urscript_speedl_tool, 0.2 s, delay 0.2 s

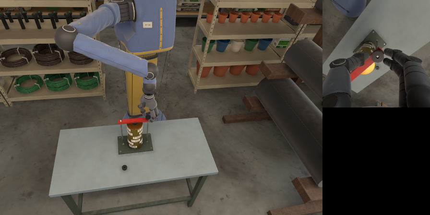R -9 1040 896, 0 100 1, 79 1 -61, 39, tips 0 -31 176, 15 30 178, -15 31 178. Base. Camera 1345, 5 73 68, 100 -8 0

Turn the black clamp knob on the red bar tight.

speedl(in_tool([-0.006, 0.000, -0.001, 0.00, 0.00, -1.78]), a=5)
rq_move(186)
set_thumb([0.000, -0.006, 0.000])
set_index([0.000, 0.000, 0.000])
set_middle([0.000, 0.000, 0.000])
set_base([0.000, 0.000, 0.00])
